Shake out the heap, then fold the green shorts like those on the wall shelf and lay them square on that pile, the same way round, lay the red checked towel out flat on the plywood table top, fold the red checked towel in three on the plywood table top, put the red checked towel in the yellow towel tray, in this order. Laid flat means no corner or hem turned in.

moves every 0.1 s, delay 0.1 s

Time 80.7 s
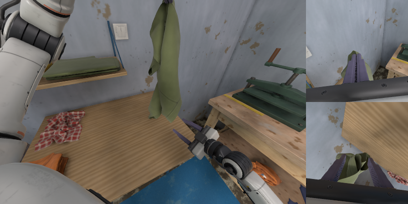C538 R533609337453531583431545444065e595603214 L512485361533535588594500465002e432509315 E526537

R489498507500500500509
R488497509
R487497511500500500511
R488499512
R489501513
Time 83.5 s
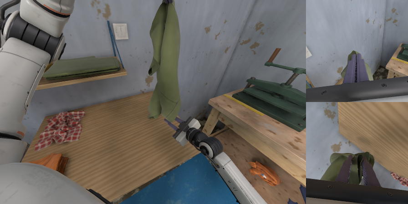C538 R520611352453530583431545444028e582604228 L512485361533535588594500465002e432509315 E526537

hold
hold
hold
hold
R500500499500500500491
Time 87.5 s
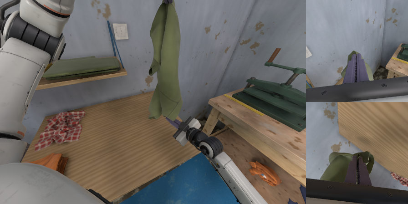C538 R521610352453531583430545444003e583604229 L511486361533535588594500465002e431509315 E526537

R510477504496503503500 L487517490496501502500
R513472505494504504500 L485521487495502502500e483507499
R514469505494505505500 L483524485494502502500e481507498
R515467505493505505500 L481526484494502503500
R516465506493505505500 L482527484494502503500e478507496
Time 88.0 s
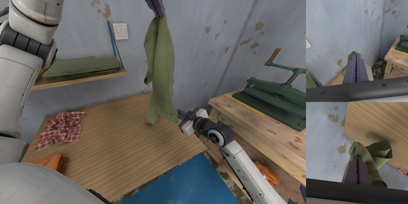C538 R527597354456535583424535445003e584600234 L504496354535543583592500462002e423513315 E526537

R516465506493505505500 L482527484493502503500e476504493
R515465505494505505500 L482527484493502503500e477506493
R513464504494505505500 L484528486493502503500e481509495
R511463504494505505500 L487530488493503504500
R508463503495504504500 L491531492494503504500
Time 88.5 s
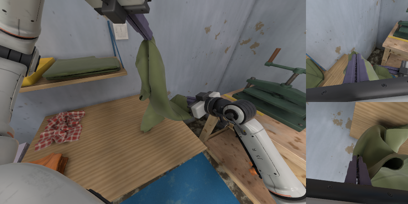C538 R535578357460542582417521448003e586590244 L495511346535554576591500458002e411517312 E526537

R504462502495503504500 L495533495495503503500
R503461501495504504500 L499535497495502503500
R502461500496504504500 L500536498494502503500
R502461500496503504500 L501535499494503503500
R502460501496503503500 L501535499495503503500
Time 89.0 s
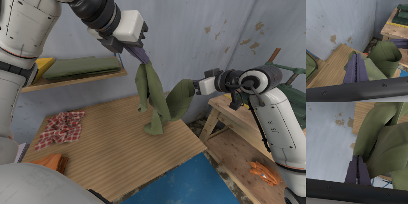C538 R537557358462547580412510453003e586577254 L492530343535564568589501453002e405525311 E526537

R501460501495504503500 L502536499495503503500
R501461500495504504500e492469516 L501536499495503503500
R502461500496503504500 L501536499495503503500e491510496
R502461500496503504500 L501536499495503503500e492512497
R501460500496504504500 L501535499495503503500e496515499
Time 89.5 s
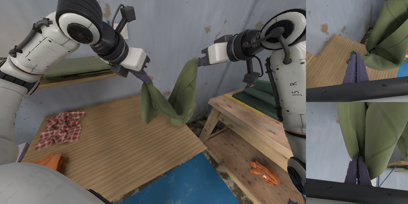C538 R538536359464551578409500458003e584559263 L493550343535572560586501449002e401532310 E526537

R501460500496504504500 L501535499495503503500
R501462500496503503500 L500534499496503503500
R502463499496503503500 L501533499496503503500
R501467499496504503500 L501530498496502502500
R501472500497503503500 L501525499496502502500
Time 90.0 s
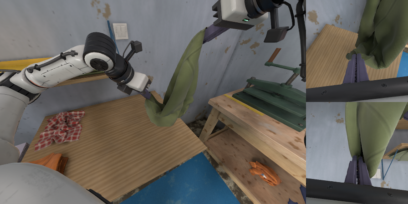C538 R539515359465556575407491464003e580538267 L493569342534579551583501444002e399540309 E526537

R501478500498502502500 L500520499497502502500
R502483500499501502500 L500514500
R501491500500501501500 L500507500
hold
R500499500
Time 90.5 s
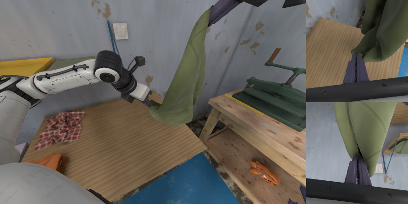C538 R540504359466558574406486468003e577526266 L494579342533582547581500442002e399543309 E526537

hold
hold
hold
hold
hold
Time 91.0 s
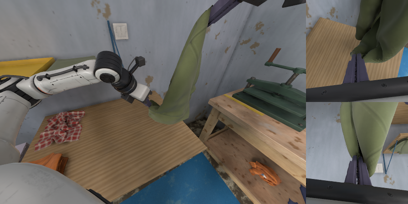C538 R540504359466557575406486468003e577526266 L494579342533582547581500442002e399543309 E526537

hold
hold
hold
hold
hold
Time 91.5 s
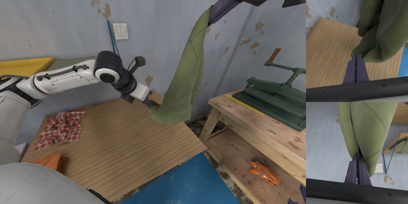C538 R540504359466557575406486468003e577526266 L494579342533582547581500442002e399543309 E526537

hold
hold
hold
hold
hold
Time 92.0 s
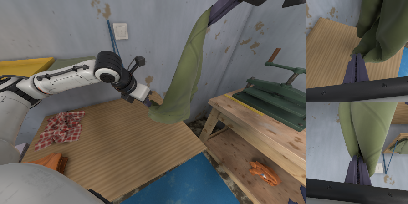C538 R540504359466557575406486468003e577526266 L494579342533582547581500442002e399543309 E526537

hold
hold
hold
hold
hold
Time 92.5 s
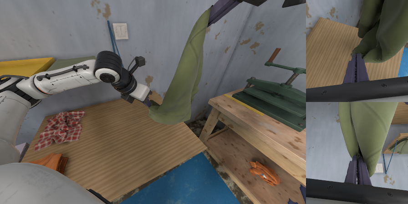C538 R540504359466557575406486468003e577526266 L494579342533582547581500442002e399543309 E526537

hold
hold
hold
hold
hold
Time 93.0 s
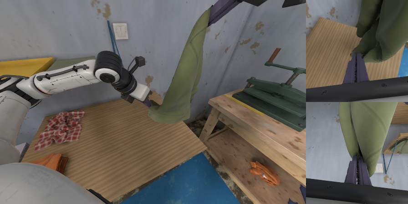C538 R540504359466557575406486468003e577526266 L494579342533582547581500442002e399543309 E526537

hold
hold
hold
hold
hold
